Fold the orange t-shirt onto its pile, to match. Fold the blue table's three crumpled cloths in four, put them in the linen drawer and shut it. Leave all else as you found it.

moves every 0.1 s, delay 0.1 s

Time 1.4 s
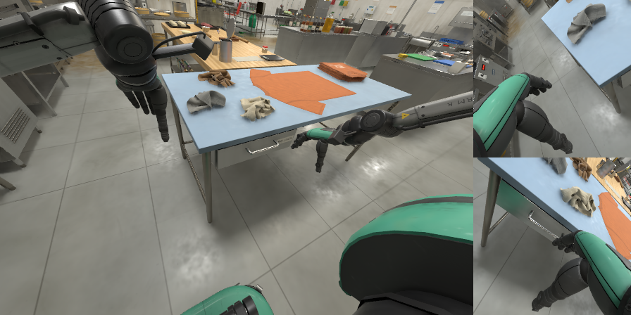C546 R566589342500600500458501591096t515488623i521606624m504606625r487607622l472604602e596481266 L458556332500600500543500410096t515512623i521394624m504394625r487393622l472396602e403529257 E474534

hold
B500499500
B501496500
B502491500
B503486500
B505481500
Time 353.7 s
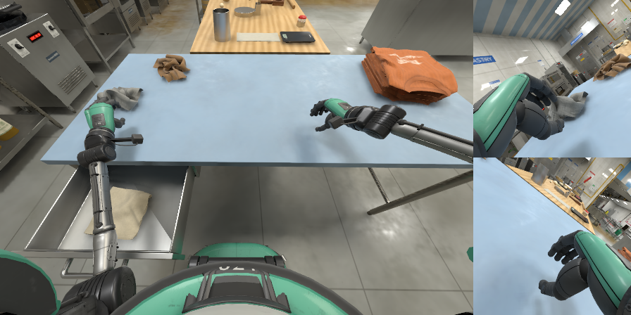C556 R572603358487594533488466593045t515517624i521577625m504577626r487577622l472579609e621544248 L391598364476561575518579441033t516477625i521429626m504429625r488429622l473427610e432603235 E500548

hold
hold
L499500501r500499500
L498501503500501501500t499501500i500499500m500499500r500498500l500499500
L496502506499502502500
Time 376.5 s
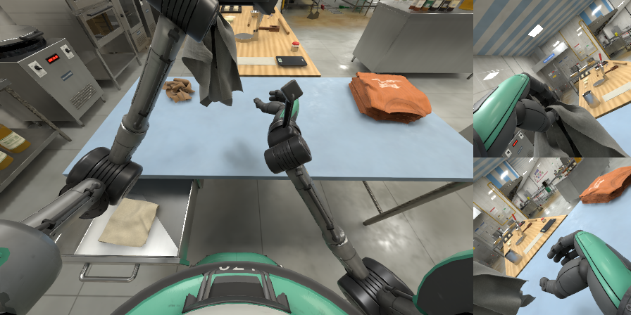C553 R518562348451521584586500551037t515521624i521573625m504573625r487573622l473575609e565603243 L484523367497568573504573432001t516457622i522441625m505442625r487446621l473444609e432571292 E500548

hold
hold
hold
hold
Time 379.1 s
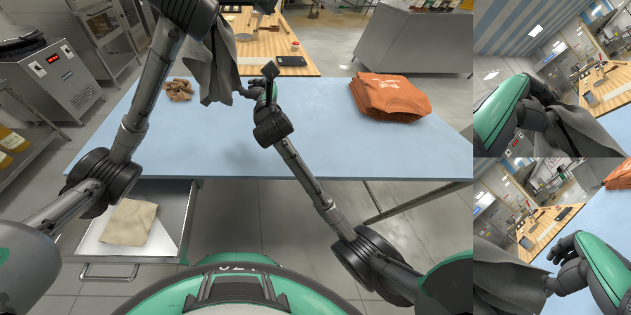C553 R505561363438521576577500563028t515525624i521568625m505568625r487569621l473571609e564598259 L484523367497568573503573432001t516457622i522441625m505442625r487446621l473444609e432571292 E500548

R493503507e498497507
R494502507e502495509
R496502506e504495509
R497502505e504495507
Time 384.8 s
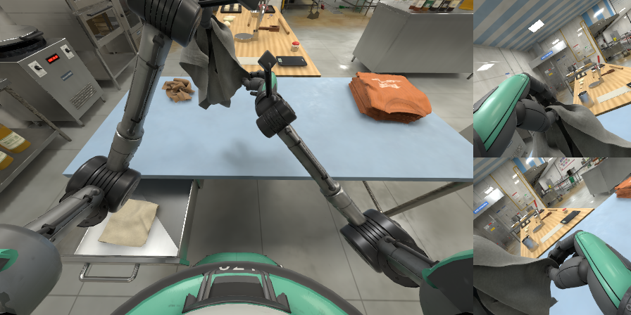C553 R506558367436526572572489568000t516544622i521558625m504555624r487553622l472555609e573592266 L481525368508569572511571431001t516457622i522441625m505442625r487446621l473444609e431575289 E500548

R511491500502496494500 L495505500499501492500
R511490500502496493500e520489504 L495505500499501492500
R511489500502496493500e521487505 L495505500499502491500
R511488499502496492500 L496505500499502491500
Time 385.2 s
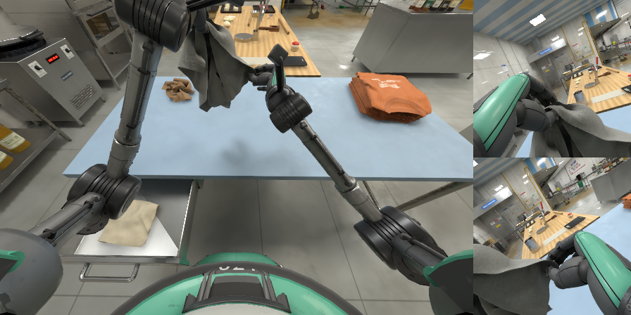C553 R511554367435530569567480572000t516544622i521558625m504555624r487553622l472555609e581588267 L479527368517568571518568429001t516457622i522441625m505442625r487446621l473444609e430579286 E500548

R510488499502495492500 L496506500499502491500
R509488499502495492500 L496506500499502490500
R509487500503495491500 L496507500499501490500e498508491
R509487500503495491500 L496507500499501490500
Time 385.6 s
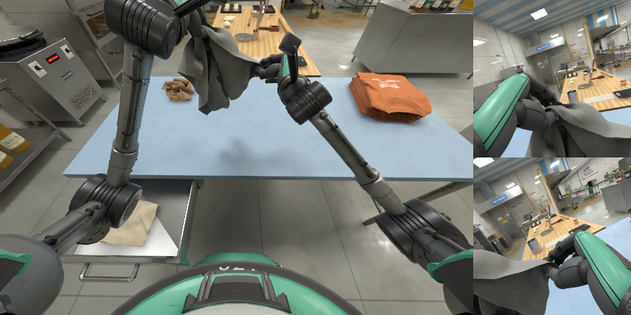C553 R515550367434536566559471575000t516544622i521558625m504555624r487553622l472555609e589582268 L478530368529566569526564428001t516457622i522441625m505442625r487446621l473444609e430583282 E500548

R508487500503495491500 L497507500498502490500
R506487500502495491500 L498507500498502489500
R505486500502495491500 L498508500499502489500e495507491
R505486500503495491500 L498509500499502489500e492507490
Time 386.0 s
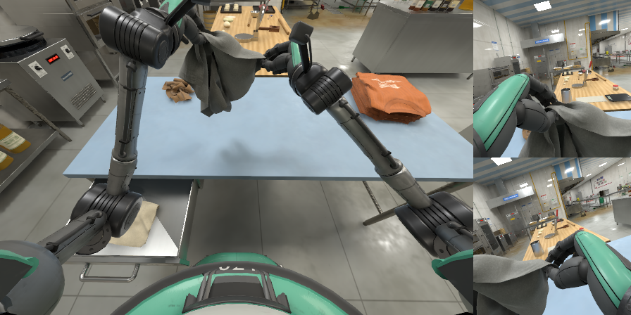C553 R518545367435543563549461578000t516544622i521558625m504555624r487553622l472555609e595576270 L477533368541562567533558425001t516457622i522441625m505442625r487446621l473444609e429586278 E500548

R503486500503494490500 L498508500499502489500e491506491
R502486500503495490500 L498508499499502489500e496507491
R501486500503496491500 L499508499499500489500e503509490
R499485499502498491500 L501508499498497489500e509509490
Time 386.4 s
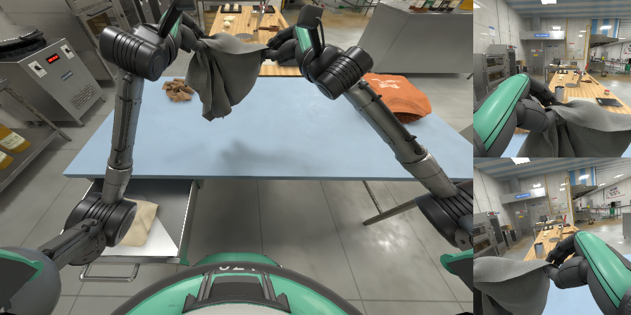C553 R519539367437550560537451579000t516544622i521558625m504555624r487553622l472555609e600569272 L477537368552556564540551424001t516457622i522441625m505442625r487446621l473444609e428589274 E500548

R499485499502499490500 L502508499498496489500e505507491
R498486499503499490500 L503508499499496489500e500505492
R498486500503499491500 L504509499499496489500e502506492
R497486500503499491500 L505508498499496489500e503505493
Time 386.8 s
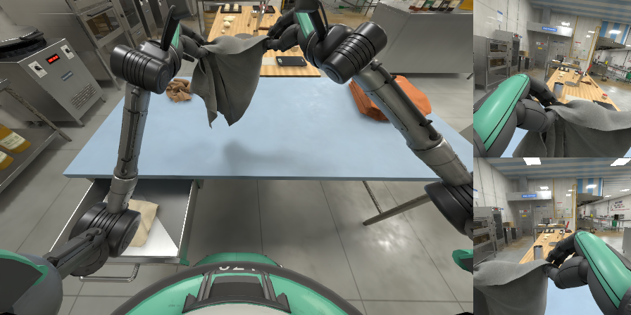C553 R519534367443556560527444578000t516544622i521558625m504555624r487553622l472555609e600563276 L478540368557548567552541425001t516457622i522441625m505442625r487446621l473444609e429592270 E500548

R497486500502499491500 L507509498498496490500e500504495
R496486499502499491500 L507508498498496490500e497502496
R496487499502499491500 L508509498498496490500e498502496
R495487499503499492500 L508508497499496490500e503504495
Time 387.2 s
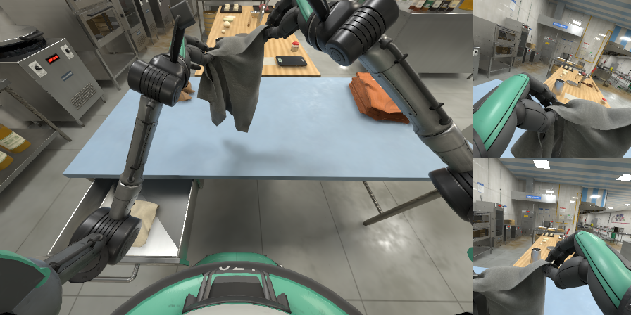C553 R518529367450561561520439577000t516544622i521558625m504555624r487553622l472555609e599559279 L480543367560542569561532428001t516457622i522441625m505442625r487446621l473444609e429593269 E500548

R495487500503499492500 L509508497499497490500e504504496
R494488500502499492500 L509507497499497491500e502502498
R494488500502499493500 L509507498499497491500e502501498
R494488500502499493500 L509507498499497491500e504502498
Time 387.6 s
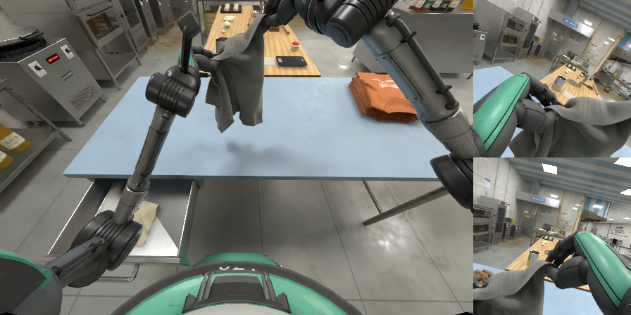C553 R516523367457565563510434574000t516544622i521558625m504555624r487553622l472555609e597553283 L485547366561533572569521431001t516457622i522441625m505442625r487446621l473444609e430594267 E500548

R494489500502499493500 L509507497499497492500e505502498
R494490499502499494500 L509507497499497493500e505502498
R494490499502499494500 L509506498499497493500e505501499
R494491500502499494500 L509505498499498493500e504500500
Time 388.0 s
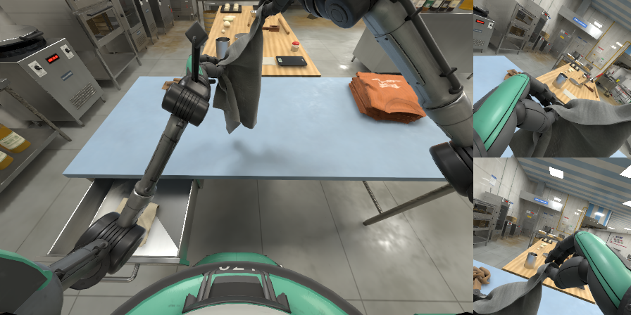C553 R513519367463567564502431573000t516544622i521558625m504555624r487553622l472555609e595550286 L488549365561527574574511434001t515457622i522441625m505442625r487446621l473444609e432595266 E500548

R494492500501499495500 L508504498499498494500e502500501
R494493500501500496500 L507504498499498495500e501499501
R495494500501500496500 L506504499499498496500e500499501
R495494499501500497500 L505503499499499496500e499499502
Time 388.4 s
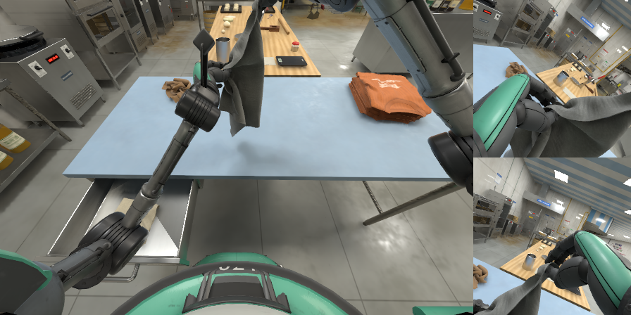C553 R511516367467568565496430571000t516544622i521558625m504555624r487553622l472555609e593547289 L492552364561523576577504437001t515457622i522441625m505442625r487446621l473444609e433595266 E500548

R496496499501499497500 L504503499500499497500e497499503
R497497500 L503502499500499497500e497498503
L502501499e498498502
R500499500
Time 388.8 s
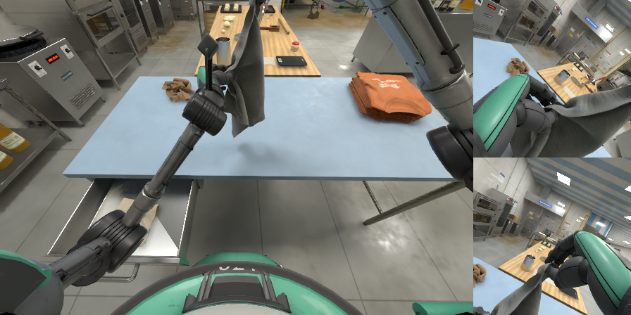C553 R510514367469569566493429570000t516544622i521558625m504555624r487553622l472555609e592545289 L493552364561520577578500438001t515457622i522441625m505442625r487446621l473444609e432595267 E500548

hold
hold
hold
hold
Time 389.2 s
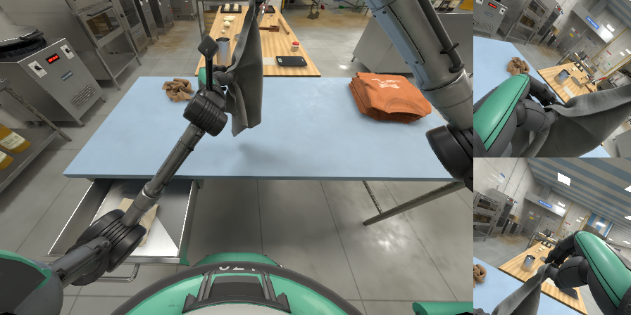C553 R510514367469569566493429570000t516544622i521558625m504555624r487553622l472555609e592546290 L493553364561520577578500438001t515457622i522441625m505442625r487446621l473444609e432595267 E500548

hold
hold
hold
hold
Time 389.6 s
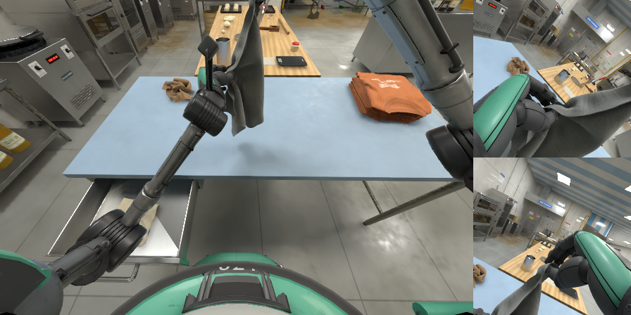C553 R510514367469569566493429570000t516544622i521558625m504555624r487553622l472555609e592546289 L493553364561520577578500438001t515457622i522441625m505442625r487446621l473444609e432595267 E500548

hold
hold
hold
hold
